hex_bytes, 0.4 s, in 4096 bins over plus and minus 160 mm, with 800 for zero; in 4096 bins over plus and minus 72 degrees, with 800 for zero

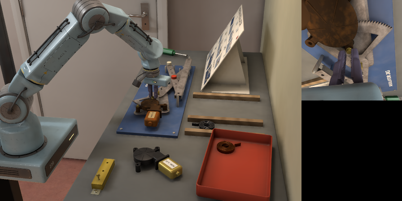R -22 671 1368, 0 100 0, -90 0 44, 12. Base. Camera 727, -2 46 89, 100 4 0

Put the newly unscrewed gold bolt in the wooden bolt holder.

7FB7FF8027FD80282BFC8800800800
